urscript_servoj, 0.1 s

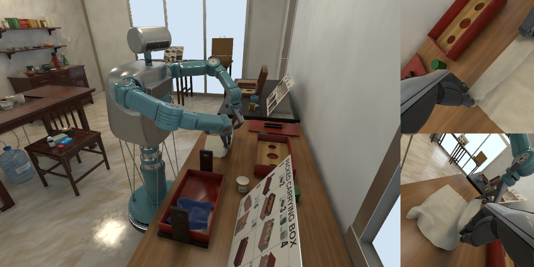R joints 92 31 -107 83 122 -38 -60, 522 -62 71, 7 7 -100, 0 100 7, 0, tips 12 39 125, 20 45 124, 2 47 125. L joints 105 26 -120 83 92 -59 52, 524 151 73, -48 4 -87, -87 7 49, 0, tips 15 -46 125, 26 -50 126, 4 -46 125. Torso joints 278. Base. Camera 661 -1033 664, -25 85 -47, 96 27 -3
servoj([1.6134, 0.5366, -1.8684, 1.4405, 2.1274, -0.6613, -1.0417]) # right
rq_move(255) # right
set_thumb([0.012, 0.039, 0.125]) # right
set_index([0.020, 0.045, 0.124]) # right
set_middle([0.002, 0.047, 0.125]) # right
servoj([1.8274, 0.4549, -2.0881, 1.4504, 1.6140, -1.0336, 0.9066]) # left
rq_move(255) # left
set_thumb([0.015, -0.046, 0.125]) # left
set_index([0.026, -0.050, 0.126]) # left
set_middle([0.004, -0.046, 0.125]) # left
set_torso([0.278])
set_base([0.000, 0.000, 0.0000])

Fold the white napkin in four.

servoj([1.5133, 0.4781, -1.7965, 1.2510, 2.1806, -0.6873, -1.2110]) # right
set_thumb([0.017, 0.062, 0.116]) # right
set_index([0.019, 0.034, 0.118]) # right
set_middle([0.005, 0.041, 0.122]) # right
servoj([1.7326, 0.3758, -2.0588, 1.2225, 1.6570, -1.0230, 0.7665]) # left
set_thumb([0.018, -0.068, 0.116]) # left
set_index([0.019, -0.035, 0.119]) # left
set_middle([0.005, -0.040, 0.122]) # left
set_base([0.000, 0.000, -0.0002])
